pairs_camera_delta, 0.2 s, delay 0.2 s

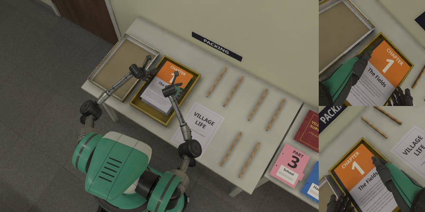R 50 -121 1931, -47 -28 83, 80 26 54, 30, tips 56 104 74, 27 145 95, 4 153 102, -18 143 98, -40 124 85. L 3 -154 1943, 78 47 42, 26 38 -89, 30, tips 56 -104 75, 27 -145 95, 5 -152 104, -17 -143 100, -40 -122 85. Base. Camera 2639, -7 -36 -93

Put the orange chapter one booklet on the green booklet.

R: position x=+1 y=+16 z=+40 rotation rx=+0.7 ry=-1.0 rz=-0.8 grip=-5 thumb thumb_x=+0 thumb_y=+0 thumb_z=+0 index index_x=+0 index_y=+0 index_z=+0 middle middle_x=+3 middle_y=-9 middle_z=+9 ring ring_x=+1 ring_y=-7 ring_z=+7 little little_x=+0 little_y=+1 little_z=+0 | L: position x=+4 y=+18 z=+41 rotation rx=-1.1 ry=+1.6 rz=+0.1 grip=-4 thumb thumb_x=+0 thumb_y=+0 thumb_z=+0 index index_x=+0 index_y=+0 index_z=+0 middle middle_x=+0 middle_y=+9 middle_z=+9 ring ring_x=+1 ring_y=+6 ring_z=+6 little little_x=+0 little_y=+0 little_z=+0 | base forward=+0 left=+0 turn_left=+0.0
